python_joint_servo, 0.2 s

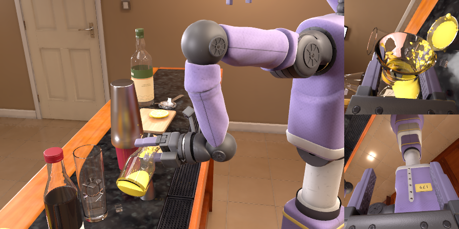R joints 148 -12 -133 41 -17 107 -139, 327 37 455, 0 0 -100, 0 -100 0, 68. L joints -13 110 -78 127 -48 -92 -79, 175 464 161, 78 59 -20, 9 -43 -90, 42. Torso joints 579. Camera -422 791 538, 76 -52 -39, -57 -82 -2
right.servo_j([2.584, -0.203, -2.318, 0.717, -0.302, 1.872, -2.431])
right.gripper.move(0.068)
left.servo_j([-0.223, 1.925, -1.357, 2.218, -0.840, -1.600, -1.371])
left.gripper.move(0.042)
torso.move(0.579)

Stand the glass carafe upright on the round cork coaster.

left.servo_j([-0.257, 1.874, -1.445, 2.304, -1.034, -1.729, -1.262])
left.gripper.move(0.033)
